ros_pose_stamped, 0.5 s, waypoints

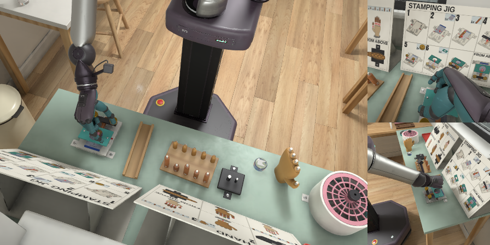R 477 -175 81, 6 52 -85, 100 -10 1, 38, tips 15 11 124, 15 84 126, 6 44 73, -10 40 65, -21 39 59. Base. Camera 909 142 942, -53 -10 -84, -29 95 7
pose: {position: {x: 0.4766, y: -0.1746, z: 0.0810}, orientation: {x: -0.713, y: -0.647, z: -0.203, w: 0.181}}
gripper: {position: 0.0379}
thumb: {thumb_x: 0.0153, thumb_y: 0.0109, thumb_z: 0.1244}
index: {index_x: 0.0149, index_y: 0.0839, index_z: 0.1258}
middle: {middle_x: 0.0060, middle_y: 0.0437, middle_z: 0.0732}
ring: {ring_x: -0.0097, ring_y: 0.0400, ring_z: 0.0654}
little: {little_x: -0.0211, little_y: 0.0393, little_z: 0.0588}
base: {forward: 0.0000, left: 0.0000, turn_left: 0.000}

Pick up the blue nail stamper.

pose: {position: {x: 0.4884, y: -0.0387, z: 0.0966}, orientation: {x: -0.889, y: -0.430, z: -0.140, w: 0.064}}
gripper: {position: 0.0394}
thumb: {thumb_x: 0.0154, thumb_y: 0.0099, thumb_z: 0.1244}
index: {index_x: 0.0149, index_y: 0.0839, index_z: 0.1248}
middle: {middle_x: 0.0064, middle_y: 0.0438, middle_z: 0.0739}
ring: {ring_x: -0.0097, ring_y: 0.0401, ring_z: 0.0657}
little: {little_x: -0.0214, little_y: 0.0393, little_z: 0.0594}
